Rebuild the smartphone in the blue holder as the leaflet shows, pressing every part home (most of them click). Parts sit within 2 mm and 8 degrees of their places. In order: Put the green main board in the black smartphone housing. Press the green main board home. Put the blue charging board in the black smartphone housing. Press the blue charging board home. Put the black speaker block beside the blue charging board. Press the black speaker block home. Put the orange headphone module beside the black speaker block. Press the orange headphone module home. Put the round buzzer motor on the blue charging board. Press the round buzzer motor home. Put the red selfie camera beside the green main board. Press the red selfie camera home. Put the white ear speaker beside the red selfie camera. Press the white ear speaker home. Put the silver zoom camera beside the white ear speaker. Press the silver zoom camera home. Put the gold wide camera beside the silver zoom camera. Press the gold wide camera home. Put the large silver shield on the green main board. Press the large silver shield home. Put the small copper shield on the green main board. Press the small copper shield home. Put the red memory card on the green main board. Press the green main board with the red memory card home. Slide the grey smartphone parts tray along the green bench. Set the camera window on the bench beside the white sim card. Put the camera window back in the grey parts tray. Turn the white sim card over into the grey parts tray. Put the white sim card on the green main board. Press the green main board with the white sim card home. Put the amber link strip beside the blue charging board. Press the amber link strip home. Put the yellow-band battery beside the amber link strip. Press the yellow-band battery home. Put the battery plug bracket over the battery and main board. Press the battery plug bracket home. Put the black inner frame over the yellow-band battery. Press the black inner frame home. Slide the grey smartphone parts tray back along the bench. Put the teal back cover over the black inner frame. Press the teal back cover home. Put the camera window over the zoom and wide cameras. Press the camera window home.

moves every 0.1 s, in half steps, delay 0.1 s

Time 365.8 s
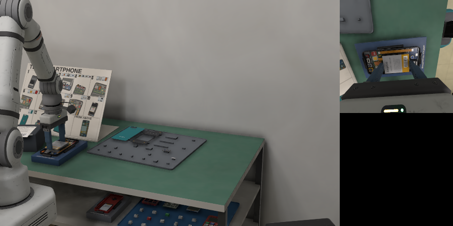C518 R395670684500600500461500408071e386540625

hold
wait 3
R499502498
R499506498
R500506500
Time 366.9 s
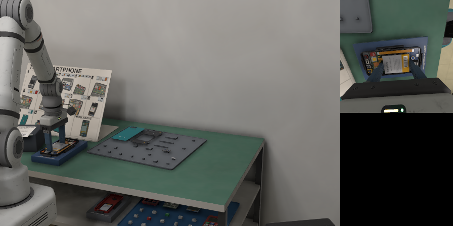C518 R395672684500600500461500408071e387540626

R500500500500498500504
hold
hold
hold
R500496500
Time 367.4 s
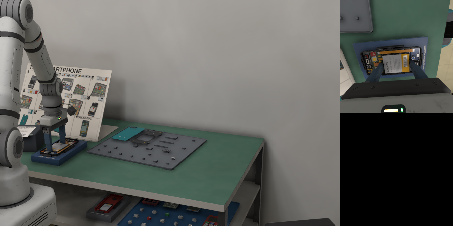C518 R395672684500600500462500408075e387540626

R500494500
R500494500
hold
hold
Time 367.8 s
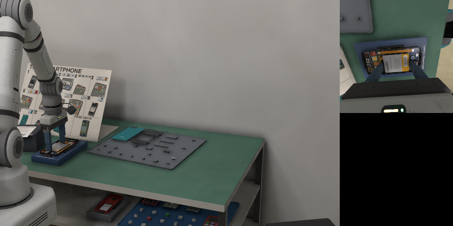C518 R395671684500600500462500408075e387540626

hold
R502498499500500500480
hold
R502500499
R502502499
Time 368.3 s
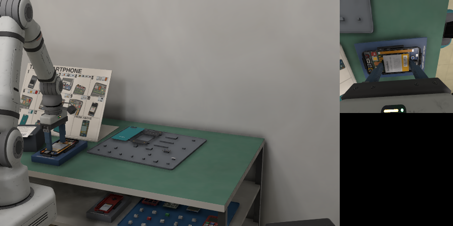C518 R395671684500600500462500408071e387540625

R502504499
R502506499
R500508500
R499508498
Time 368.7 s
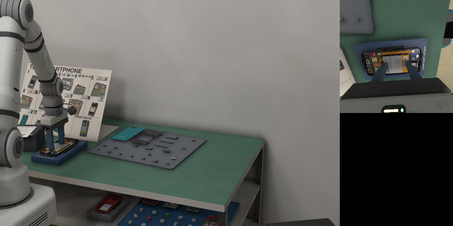C518 R396672683500600500462500408055e387540626

R499512498
R499516498
R499520498
R500522500
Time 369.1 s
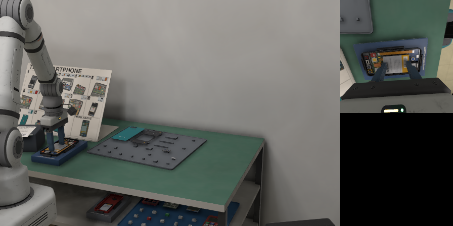C518 R396672683500600501462500408055e387540627

hold
hold
R500510500
R500496500
R500480500
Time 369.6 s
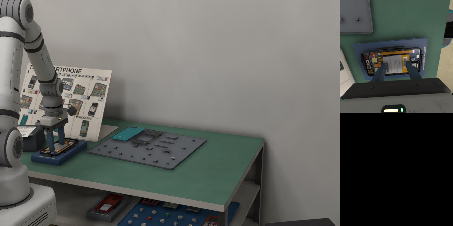C518 R396672683500600500462500408055e387540626

R503466498
R527468495
R555478495500502500460
R583488490
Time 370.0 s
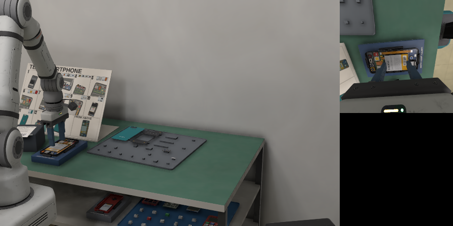C518 R400666683500600500462500408055e388538621

R599494486500502500500
R608498486500502500500
R608500486499504498500
R608500486
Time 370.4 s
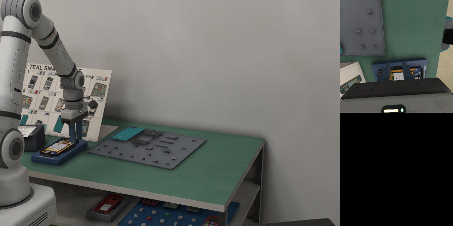C518 R418665680499600500460500408026e395539620

R608500486
R610500485500502500500
R608500486500504500500
R608500486
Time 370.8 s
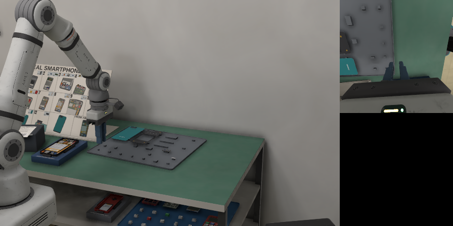C518 R445665677499600500458500409015e409542621

R608500486501502497500
R610500485
R608500486499502498500
R608500486499504498500
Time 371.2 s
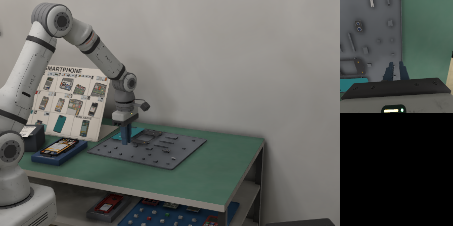C518 R468665673499600501457500410015e420548622

R608502486
R608502486500502500500
R607504487500502500500
R593512488
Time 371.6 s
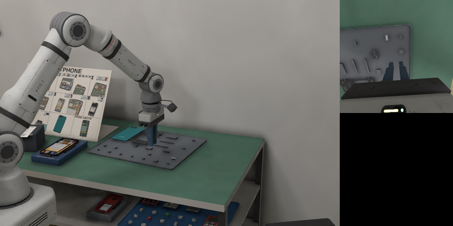C518 R489665671499600500455500411015e430553622

R574520490501502497500
R544530495
R518538499
R504532500
